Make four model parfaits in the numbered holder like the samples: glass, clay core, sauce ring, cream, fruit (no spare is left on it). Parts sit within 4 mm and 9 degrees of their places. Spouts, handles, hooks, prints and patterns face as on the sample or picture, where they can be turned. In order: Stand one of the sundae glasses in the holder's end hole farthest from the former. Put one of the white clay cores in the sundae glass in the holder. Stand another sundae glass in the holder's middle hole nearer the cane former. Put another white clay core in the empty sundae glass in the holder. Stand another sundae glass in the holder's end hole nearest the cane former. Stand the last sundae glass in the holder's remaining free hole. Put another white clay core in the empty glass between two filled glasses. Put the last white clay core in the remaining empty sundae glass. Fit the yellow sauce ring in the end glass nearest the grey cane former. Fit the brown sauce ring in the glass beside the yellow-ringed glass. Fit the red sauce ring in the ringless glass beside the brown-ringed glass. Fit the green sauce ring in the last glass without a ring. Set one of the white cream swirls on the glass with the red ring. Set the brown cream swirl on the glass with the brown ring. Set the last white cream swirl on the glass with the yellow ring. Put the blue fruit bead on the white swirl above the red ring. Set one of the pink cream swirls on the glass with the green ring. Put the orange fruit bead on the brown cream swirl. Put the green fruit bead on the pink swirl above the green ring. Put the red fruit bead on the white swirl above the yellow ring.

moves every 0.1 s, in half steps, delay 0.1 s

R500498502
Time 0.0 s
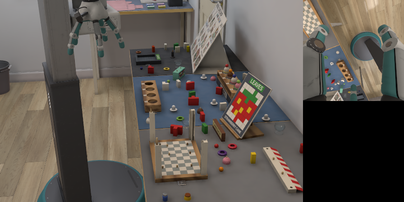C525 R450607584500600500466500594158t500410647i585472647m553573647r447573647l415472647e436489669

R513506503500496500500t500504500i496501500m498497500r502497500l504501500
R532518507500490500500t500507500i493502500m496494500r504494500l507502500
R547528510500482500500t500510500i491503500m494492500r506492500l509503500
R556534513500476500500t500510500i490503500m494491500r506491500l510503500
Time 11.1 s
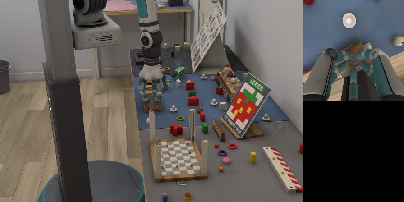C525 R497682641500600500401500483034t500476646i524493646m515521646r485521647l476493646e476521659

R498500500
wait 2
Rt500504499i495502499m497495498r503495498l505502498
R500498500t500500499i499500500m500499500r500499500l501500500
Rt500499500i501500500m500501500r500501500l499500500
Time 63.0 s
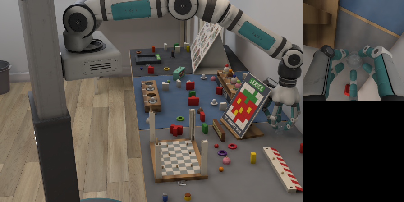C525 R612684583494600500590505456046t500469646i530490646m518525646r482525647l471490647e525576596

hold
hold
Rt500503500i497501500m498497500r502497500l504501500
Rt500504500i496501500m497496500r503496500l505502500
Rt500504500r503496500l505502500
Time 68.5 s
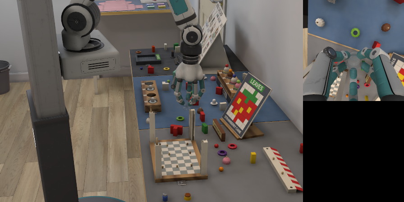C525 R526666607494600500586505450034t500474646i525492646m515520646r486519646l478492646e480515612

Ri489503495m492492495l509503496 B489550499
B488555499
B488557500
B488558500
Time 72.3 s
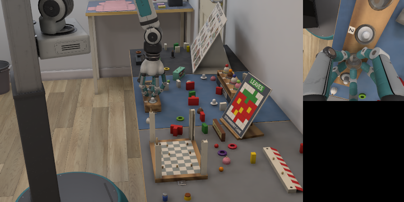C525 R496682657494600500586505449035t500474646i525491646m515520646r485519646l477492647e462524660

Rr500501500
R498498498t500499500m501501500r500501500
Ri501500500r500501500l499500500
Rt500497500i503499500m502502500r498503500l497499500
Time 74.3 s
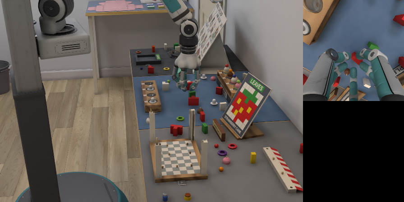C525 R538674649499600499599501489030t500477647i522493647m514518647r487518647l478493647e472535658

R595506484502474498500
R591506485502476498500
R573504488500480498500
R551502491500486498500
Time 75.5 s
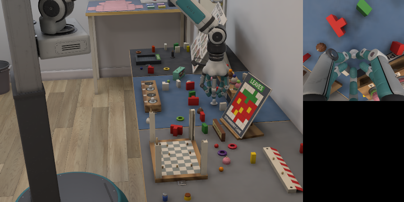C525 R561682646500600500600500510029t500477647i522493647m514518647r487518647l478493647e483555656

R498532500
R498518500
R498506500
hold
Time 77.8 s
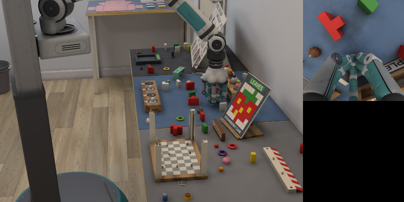C525 R561687646500600500600500510010t500486647i513496647m507511648r493510647l488496647e484557656

R472436504
R447438509
R421454513
R403476517
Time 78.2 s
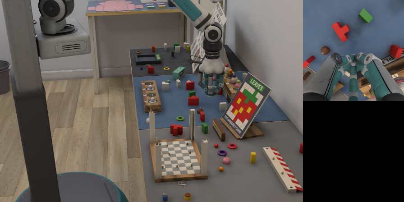C525 R554675647501600500600499510010t500486647i513496647m507511648r493510647l488496647e477542657

R397488518
R397490518
R397490516
R395490516
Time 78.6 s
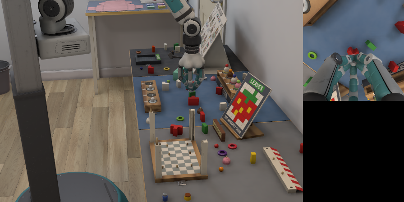C525 R529672651501600500600499510010t500486647i513496647m507511648r493510647l488496647e467529659

R396490518
R397490518
R401490515
R405490514
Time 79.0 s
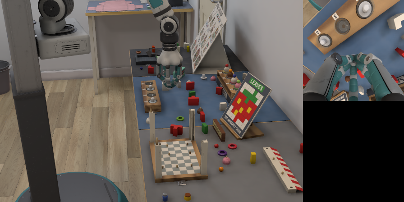C525 R508670655501600500600499510010t500486647i513496647m507511648r493510647l488496647e457519661

R423492512
R445494510
R472498504i490504494m494490493r507492494l509503494
R490498500
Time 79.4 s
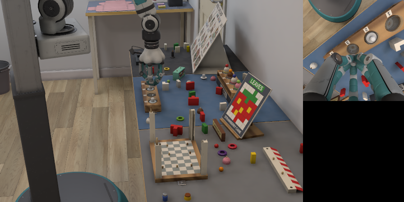C525 R495669657500600500600500510010t500486647i513496647m507511648r493510647l488496647e451515662

Rm494490494l508503495
Rm494491494
R500504498
R500522500
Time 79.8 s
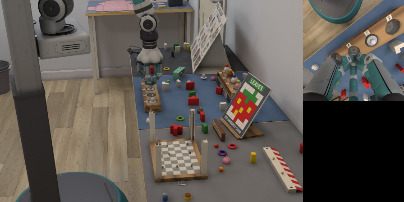C525 R495669657500600500600500510010t500486647i513496647m507510647r493510647l488496646e451515662

R502540500
R502542500
R500532498
R498520498
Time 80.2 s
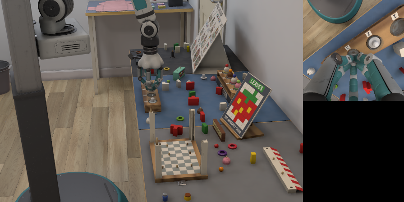C525 R496678657500600500600500510010t500486647i513496647m507510647r493510647l488496646e458521661

R498514498
hold
hold
hold
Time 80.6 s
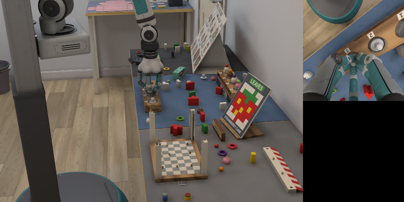C525 R496680657500600500600500510010t500486647i513496647m507510647r493510647l488496646e460522661

Rt500505497i492502496m496493496r505494496l506502497
R498498500t500502499i497501499m498498499r502498499l502501499
Rt500499500i501500500m500501500r500501500l499500500
hold
Rt500499500i501500500m501501500r499501500
Rt500499500i501500500l499500500
Rt500496500i503499500m502503500r498503500l497499500
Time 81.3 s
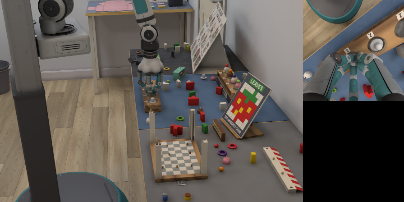C525 R496679657500600500600500510013t500485647i514495647m508512647r492511647l486496647e459522661

Rt500492499i507498499m505507499r495507499l493497499
Rt500489500i510497499m507509499r493510499l492497500
Rt500489500i510497499m507509499r493510499
R500494498t500496501i507498500r495507500l497499501
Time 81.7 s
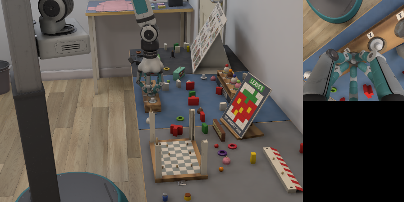C525 R496679657500600500600500510031t500475646i521493645m513518646r487518646l480494646e459522661

R500474500t500503501i503499501m502502501r499501501
R503454505t500505501i497501501m498497501r502497501
R526450527500504500500t500504500i496501501r503496501l501500500
R552460552500508500500i496501500
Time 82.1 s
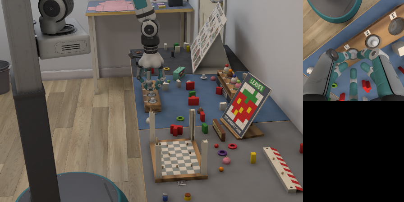C525 R500671661500600500600500508029t500479647i522493647m513518647r487518647l479493646e454517663

R570482569500510500500
R576500576502510500500m499499500
R578508577502512502500
R578508577504514501500
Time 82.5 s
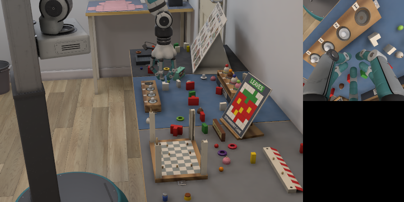C525 R514670675499600500600501501027t500479647i520493646m513517647r488517647l480493646e460522671

R576508576506514501500
R576508576506514499500
R578508575504514499500
R578508575504514499500
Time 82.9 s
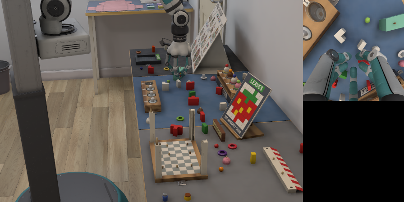C525 R533673694499600503599501489026t500479647i520493646m512517647r488517647l480493646e468531679

R578508575504514499500
R576508576504514499500
R576508576502512500500
R572506570502510500500
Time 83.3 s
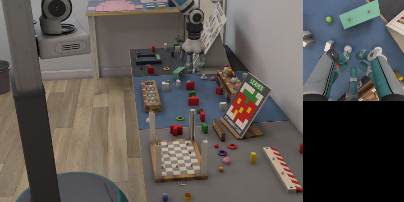C525 R548675709499600505598502480026t500479647i520493646m512517647r488517647l480493646e476543686

R557504557502508498500
R541502540500506498500
R521500520
hold
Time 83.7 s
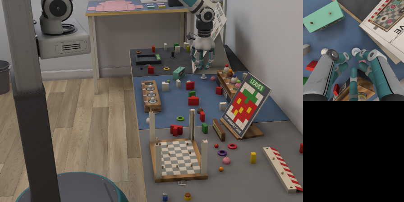C525 R558676719499600504597502475026t500479647i520493646m512517647r488517647l480493646e479553691

hold
hold
hold
hold
R502518500502500500500
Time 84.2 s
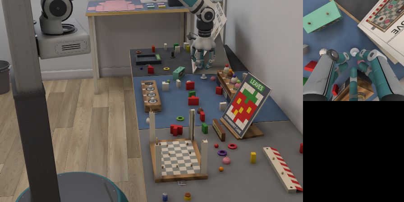C525 R558676719500600505597502476026t500479647i520493646m512517647r488517647l480493646e479553691

R504538501
R504548501
R502544500
R498532498
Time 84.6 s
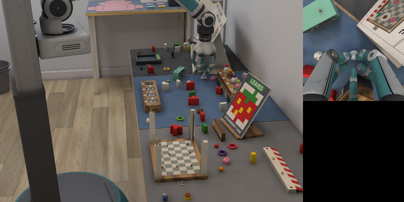C525 R559685719499600505597502476026t500479647i520493646m512517647r488517647l480493646e482560692

R498518498
hold
hold
hold
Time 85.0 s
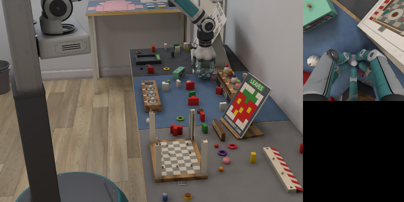C525 R559688719500600505597502476026t500479647i520493646m512517647r488517647l480493646e483561692

hold
Rt500504500i497501500m498497500r502497500l503501500
Rt500505500i496501500m497496500r503496500l504502500
Rt500505500i496501500m497496500r503496500l504502500
Rt500505500i495502500m497496500r503496500l504502500
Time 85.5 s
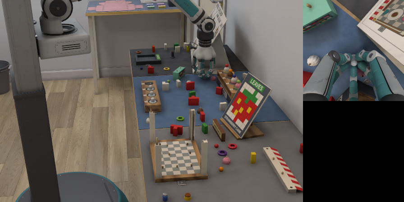C525 R559688719500600505597502476017t500484647i517494647m510514647r490514647l483495646e483561692

Rt500505500i495502500m497496500r503496500l505501500
Rt500505500i495502500m497496500r503495500l505501500
Rt500501500i495502500m500499500r503495500l505501500
Rt500500499i499500499r501499499l505502500
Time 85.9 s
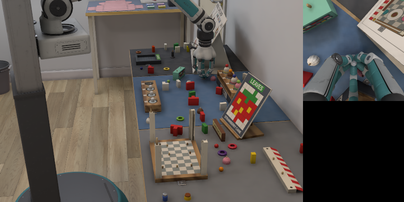C525 R559687719500600505597502476013t500486647i514495648m509512648r492511648l488496648e483561692

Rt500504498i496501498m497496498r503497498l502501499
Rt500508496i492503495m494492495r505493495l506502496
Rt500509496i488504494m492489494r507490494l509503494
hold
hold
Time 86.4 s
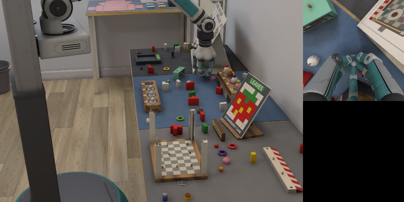C525 R559688719500600505597502476010t500487647i513496647m508511648r492510647l488496647e483561692

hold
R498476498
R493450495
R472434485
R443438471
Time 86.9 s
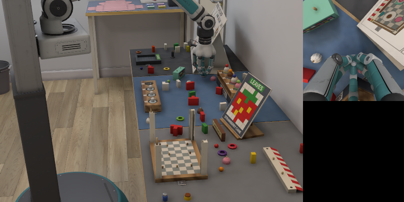C525 R558681719500600505597501476010t500487647i513495647m507511648r492510647l488496647e480553691

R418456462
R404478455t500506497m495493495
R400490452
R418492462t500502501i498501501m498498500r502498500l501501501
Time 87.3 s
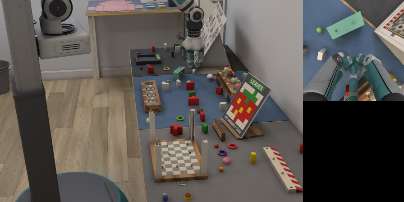C525 R537673709500600506597501476004t500490646i510497646m506508646r494508646l490497646e470536686

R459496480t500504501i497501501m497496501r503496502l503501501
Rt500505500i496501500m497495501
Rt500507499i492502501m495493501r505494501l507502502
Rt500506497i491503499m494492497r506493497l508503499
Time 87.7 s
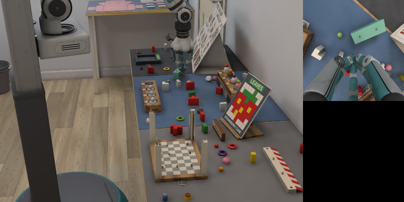C525 R532673707500600505597501475005t500490649i511497649m507509650r494508650l489497648e468533685

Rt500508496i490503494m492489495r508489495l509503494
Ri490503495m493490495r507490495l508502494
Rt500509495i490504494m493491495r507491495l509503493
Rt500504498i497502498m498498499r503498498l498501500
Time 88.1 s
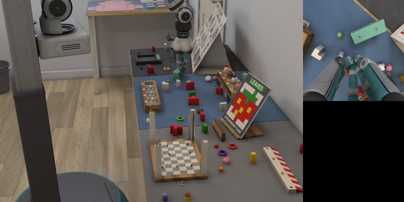C525 R532673707500600505597502476002t500490649i510496650m505506651r494506651l490496650e468533685

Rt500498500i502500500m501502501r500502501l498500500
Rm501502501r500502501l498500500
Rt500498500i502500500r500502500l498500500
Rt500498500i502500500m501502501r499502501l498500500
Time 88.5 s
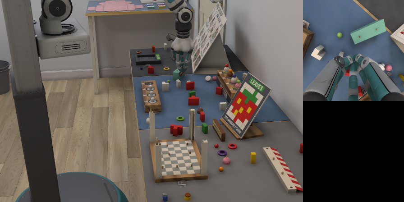C525 R532673707500600505597502476008t500488649i512496651m507509652r492510652l487496650e468533685

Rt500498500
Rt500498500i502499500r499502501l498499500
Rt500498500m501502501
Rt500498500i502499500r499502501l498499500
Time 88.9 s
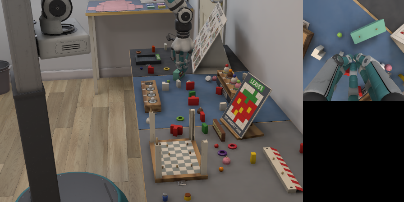C525 R532673707500600505597502476013t500484649i515495651m508511653r492510653l484495650e468533685

Rt500498500
Rt500498500i502500500m501502501l498500500
Rt500498500m501502501l498500500
Rt500498500i502500500
Rt500498500i502499500m501502501l498499500
R509500496500506500500t500499499
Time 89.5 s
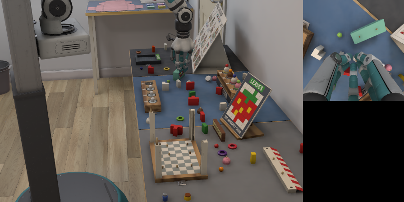C525 R532673707500600505597502476015t500482649i517495651m509513654r492510653l482495650e468533685

R523502493500516500500t500500499i502499500
R535504492500524500500t500501499
R541504493500530500500t500502498i502499500m501501500l500500499
R543504491498532500500m501501500
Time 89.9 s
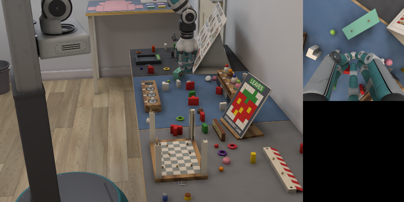C525 R540674706500600505590502457016t500483647i519494650m510514654r492510653l481494649e472537685

R543504491496534501500i502499500l501500499
R541504493494534501500l502501499
R541504493494534501500i502500500m501501500
R541504493496532499500i502500500m501502500
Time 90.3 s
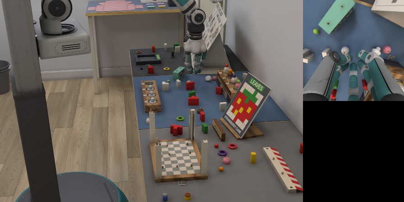C525 R549675705500600501579501438016t500484646i521493650m511515654r492510653l483494648e476543685

R541504493498532500500l501500499
R537504492498526500500i502499500
R531502493500520500500m501501500
R518500496500512498500i502499500m501501500l501500499
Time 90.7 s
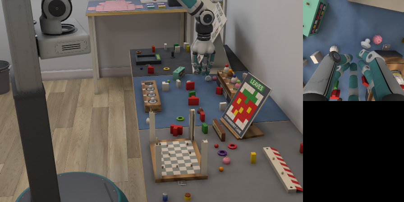C525 R558677703499600500564501423018t500484646i523493650m512517654r492510653l484495647e480550685

R505500497
Ri502499500m501501500
Rm501501500
Ri502499500m501501500
Rm501501500
Ri502500500m501502500
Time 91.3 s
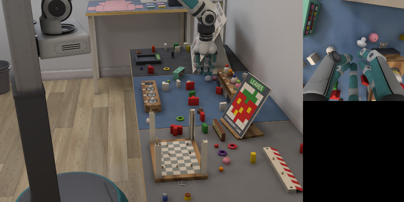C525 R558677703500600500564500423020t500484646i527491650m514519654r492510653l485495646e480550685

Ri502500500
Rm501502500
Ri502499500m501501500
Rm502501500
Ri502499500m501501500
Rm501502500
Ri502499500m501502500
hold
Ri502500500
hold
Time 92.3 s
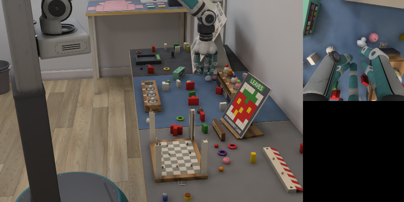C525 R558677703500600500564500423022t500484646i531490650m516522654r492510653l485495646e480550685

Ri502500499
R501502504500504500500
R504510511502510500500
R505516515502510500500i502499499
R505520515500508500500
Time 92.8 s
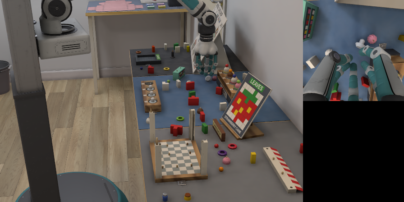C525 R559679706500600500559500419022t500484646i532490649m516522654r492510653l485495646e481553686

R503522512
R499522504i502499499
R497514497
R496502493
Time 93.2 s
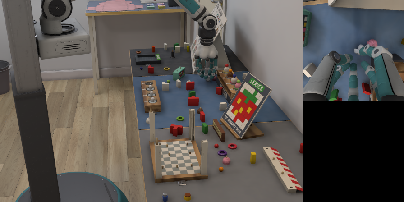C525 R559683707500600500558500419022t500484646i534489648m516522654r492510653l485495646e482556687

R494496489i502499499
R494494489
R494496489
R494496489i502500499
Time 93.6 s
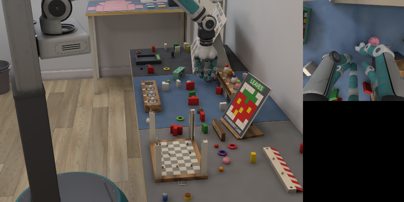C525 R558683705500600500558500419022t500484646i535488647m516522654r492510653l485495646e482555686

R493496487
R493496487i502500499
R494498489i503499500
R494500489
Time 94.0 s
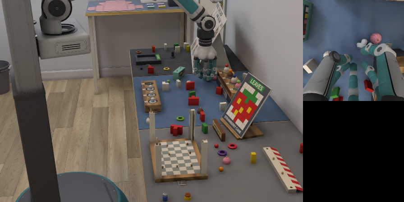C525 R557683703500600500558500419022t500484646i538488646m516522654r492510653l485495646e481553685

R494500489i503499500
R494500489i503499500
R494500489i503499500
R494502489i503499500
